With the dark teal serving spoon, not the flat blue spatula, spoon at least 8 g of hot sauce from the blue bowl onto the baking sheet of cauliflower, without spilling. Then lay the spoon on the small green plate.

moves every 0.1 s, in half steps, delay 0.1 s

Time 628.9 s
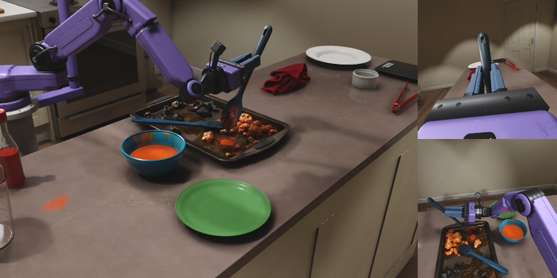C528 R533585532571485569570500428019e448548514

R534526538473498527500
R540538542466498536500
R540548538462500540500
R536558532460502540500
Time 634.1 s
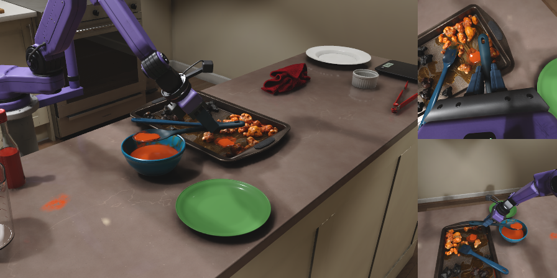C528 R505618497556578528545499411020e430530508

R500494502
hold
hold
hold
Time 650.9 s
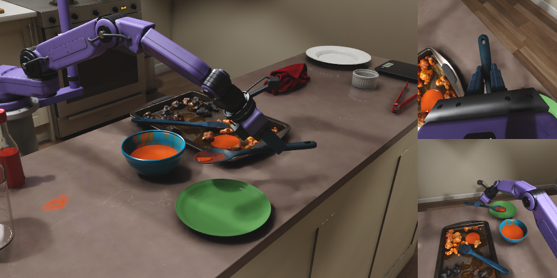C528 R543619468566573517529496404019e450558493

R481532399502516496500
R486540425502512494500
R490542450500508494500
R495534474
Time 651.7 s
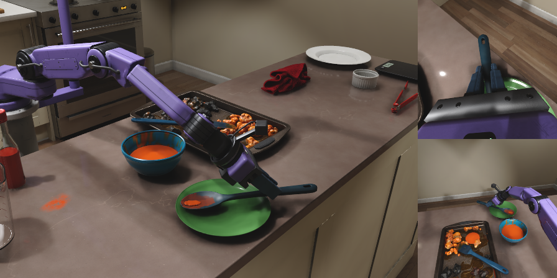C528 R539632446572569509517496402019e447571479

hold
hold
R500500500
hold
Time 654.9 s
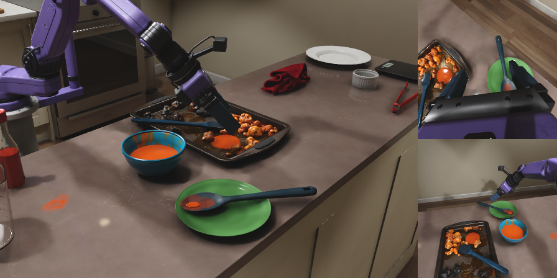C528 R514595458564576508517496402094e428533496

hold
hold
hold
hold
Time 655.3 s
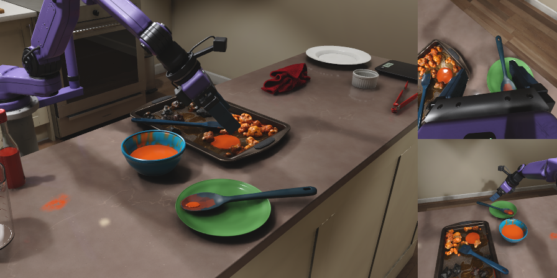C528 R514595458564576508517496402094e428533496

hold
hold
hold
hold
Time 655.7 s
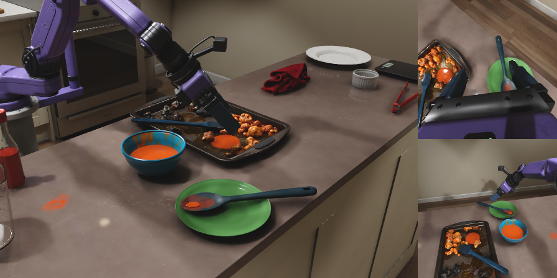C528 R514595458564576508517496402094e428533496

done
